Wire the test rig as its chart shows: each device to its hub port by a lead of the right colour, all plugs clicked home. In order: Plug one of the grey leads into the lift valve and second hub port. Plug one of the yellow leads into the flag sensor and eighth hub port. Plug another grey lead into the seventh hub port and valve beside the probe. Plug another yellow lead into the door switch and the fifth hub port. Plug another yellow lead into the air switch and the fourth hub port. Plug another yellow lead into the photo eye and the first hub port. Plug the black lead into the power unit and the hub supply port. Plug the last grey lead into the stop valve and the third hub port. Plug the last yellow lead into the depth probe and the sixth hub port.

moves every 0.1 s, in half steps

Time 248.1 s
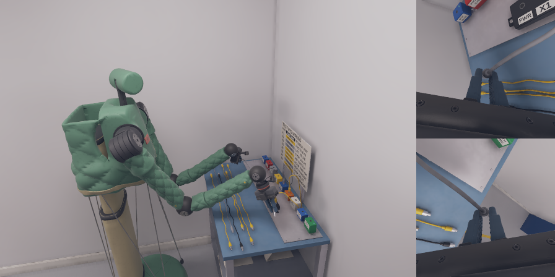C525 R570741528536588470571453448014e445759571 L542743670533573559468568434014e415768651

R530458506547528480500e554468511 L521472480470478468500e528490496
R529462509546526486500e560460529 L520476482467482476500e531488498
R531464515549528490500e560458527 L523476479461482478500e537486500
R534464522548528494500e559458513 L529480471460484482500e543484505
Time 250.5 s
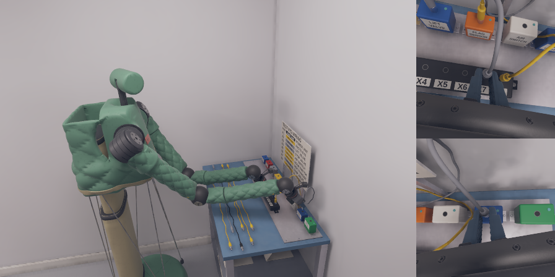C525 R617760556555582518532500405014e467744575 L583765593557582504507500400014e443754646

R500508500499500502500 L498508499
R500516500 L497516501
R497516501 L497518501
R496512500 L497514503
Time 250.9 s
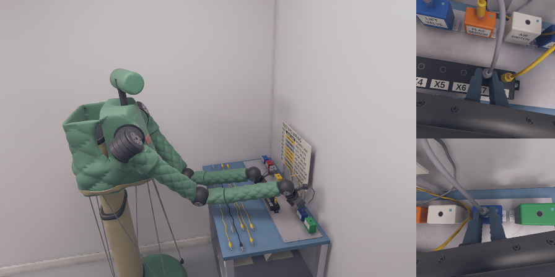C525 R618763556554582518532500405014e467744575 L584768593557582504508500400014e442754646

R497512503 L497514501
R497516501 L497516501
R497522501 L497522501
R498526499 L497526501
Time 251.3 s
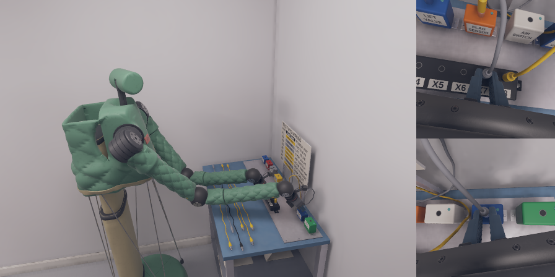C525 R617765556555581519532500405014e466745574 L583770593559581504508500400014e441755646

R498526499 L497528501
R498524499
R498506499 L497508501
R498492499 L497494501
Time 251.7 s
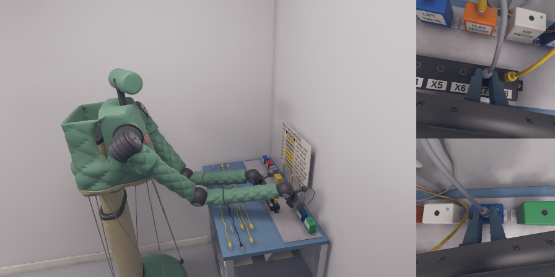C525 R617766556555581519532500405014e466745574 L583771593558581504508500400014e441755646

R498490499 L497492501
hold
hold
L497494501
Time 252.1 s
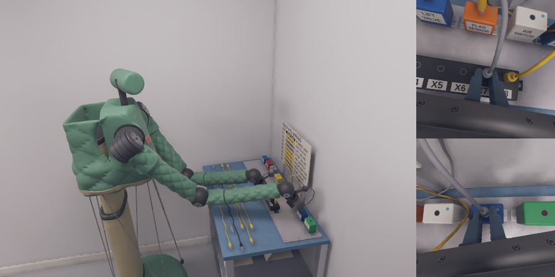C525 R617766556554582519532501405014e466745574 L584771593557582504508500400014e441755646

R498492499
hold
hold
R497496501500500500500
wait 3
R497496501500500500510 L497494501501500498510
R497496501500500500507 L497494501501500498507
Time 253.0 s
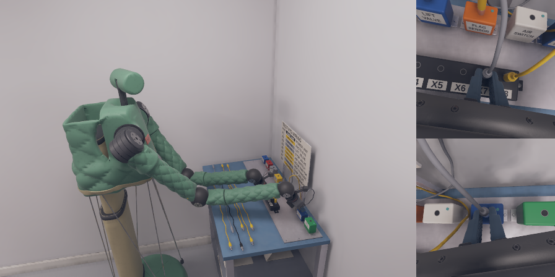C525 R617766556553582519532501405014e466745574 L584771593557582505508501400015e441755646

hold
hold
R493486501498500499500 L488494502498502499500
R484464498494498498500 L473480502493506495500
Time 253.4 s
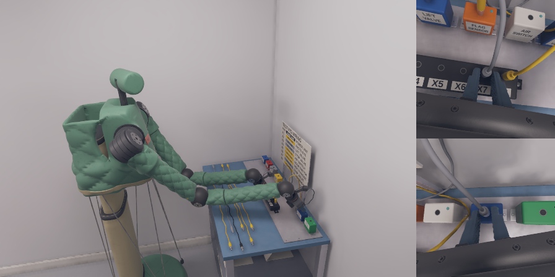C525 R617765556554582519533500405021e466745574 L582770593558582504507500400021e441755646

R474446494491494494500 L460466503492510484500
R471438492487488490500 L457462506490508466500
R470442494482482486500 L456464512494502450500
R473446498478476485500 L456464519499500444500
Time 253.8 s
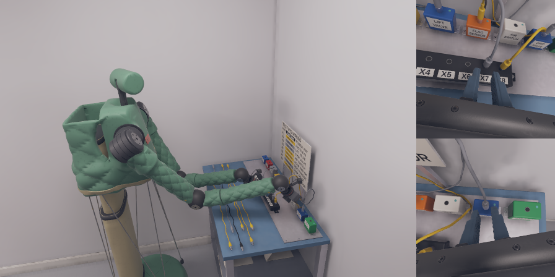C525 R611753555558580515541488410021e462748573 L574763595577564497502494400021e427763653

R471456497474474483500 L455464527510498444500
R467458495469470481500e474526468 L455468536524496447500
R460466497466468482500 L457474541533490457500
R457468493468472483500 L462486545542482470500
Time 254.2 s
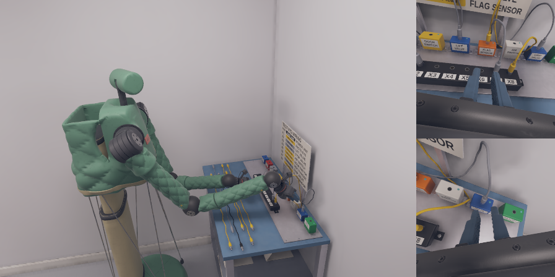C525 R604746553565575511556463426021e455755566 L565757602593536510506510401021e411770660

R457474489470476484500 L470494546546472482500e483504489
R457480485473480487500 L474498548545466495500
R460484482477484488500 L476496549542460502500
R461486484478488491500 L474494548540458508500
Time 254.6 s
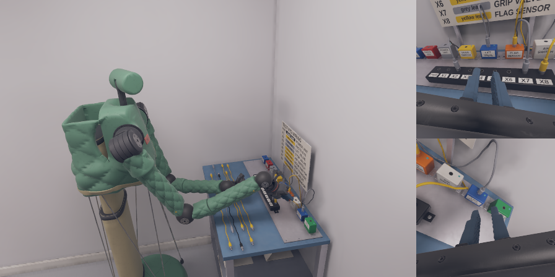C525 R596742550571570507560445442021e446761557 L560757611587525541529540413021e407770656

R460490486478490491500 L472492547540458512500
R461490491479492494500 L470488548539458516500
R463492491478494495500 L465486548537460521500
R463496496477496499500e477510482 L463486550534462527500e538486485
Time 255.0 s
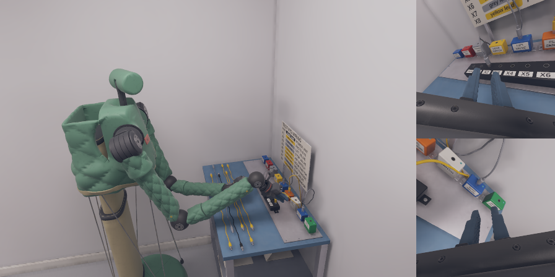C525 R588741547574568499560434455021e438765550 L554755620569521569543565438021e410769649

R462498498476498501500e477508487 L464488550532464532500e543486496
R460502503475500503500 L467488554530468538500e537486493
R462504502474500505500 L469488554528472544500
R462504504474502507500 L470492557525478549500
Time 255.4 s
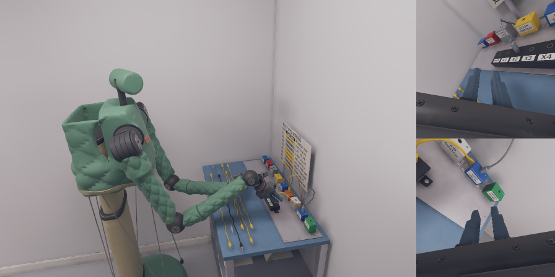C525 R581742547572568488562429467021e432767547 L547753631547520586532587462021e415767649

R464506505474504507500 L474496559520484551500
R463506507473506508500 L478498560515488554500
R462508508472506510500 L480500565514490555500e508498497
R465508507472506510500 L482502566511496554500e502500496
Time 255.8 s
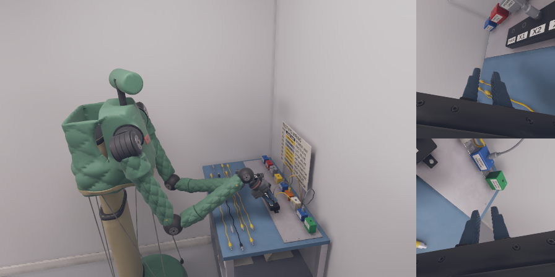C525 R573744548567569472566427479021e429769545 L543754643532525591498596474021e416767650

R463510507472508510500 L480504570507498557500e495502496
R461510506471508512500 L479504573505502556500e496502505
R460512508471508514500 L477506577505504558500e492502503
R459514505470508516500 L477508583503506557500e487504499
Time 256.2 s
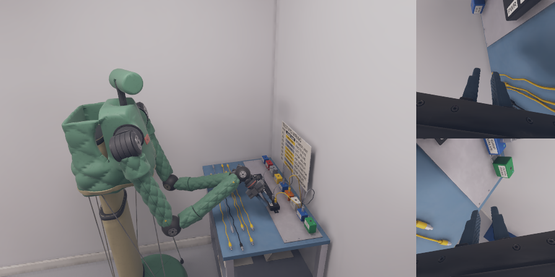C525 R566747549559566454571430490021e426770543 L539755659521533592459588477021e413768651

R457518504466508519500 L475510587501508556500e484504496
R454522501465508522500 L472514595499510556500e484506508
R452524500467508523500 L470512600498512553500e478506500
R449530499467506528500 L465514607498514553500e479508509
